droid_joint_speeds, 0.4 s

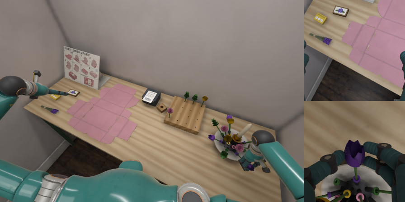R joints 114 128 -109 117 87 -90 -91, 248 -581 141, -16 -22 -96, -20 96 -19, 24, tips 0 -22 145, 12 20 147, -12 20 147. L joints 30 104 21 111 -95 92 -61, 457 465 386, 60 23 -77, 8 -97 -23, 126, tips 0 75 145, 12 -74 147, -12 -74 147. Torso joints 455. Base. Camera 6 -117 898, 64 7 -76, 9 -100 -2

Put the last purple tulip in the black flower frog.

[-0.04, -0.14, -0.07, -0.07, 0.00, 0.12, 0.06, 0.93, 0.000, 0.000, 0.000, 0.000, 0.000, 0.000, 0.000, 0.000, 0.000, 0.00, 0.00, 0.00, 0.00, 0.00, 0.00, 0.00, 0.00, 0.000, 0.000, 0.000, 0.000, 0.000, 0.000, 0.000, 0.000, 0.000, 0.000, 0.000, 0.000, 0.000]
